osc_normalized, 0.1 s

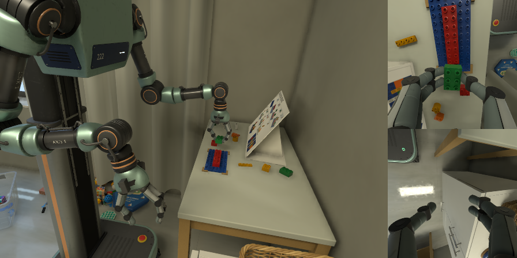R 333 -279 105, 34 -9 -94, 94 10 33, 62, tips 0 -40 146, 12 39 147, -12 39 147. L 486 304 88, 8 1 -100, -99 13 -8, 25, tips 0 22 145, 12 -21 147, -12 -21 146. Base. Camera 517 -717 569, -14 91 -40, 98 18 6

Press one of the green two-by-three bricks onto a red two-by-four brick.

[0.002, -0.002, -0.001, 0.000, 0.000, 0.000, 0.02, 0.000, 0.000, 0.000, 0.000, 0.000, 0.000, 0.000, 0.000, 0.000, 0.008, -0.018, -0.054, -0.011, 0.027, 0.045, 0.83, 0.000, 0.000, 0.000, 0.000, 0.000, 0.000, 0.000, 0.000, 0.000, 0.000, 0.000, 0.000]
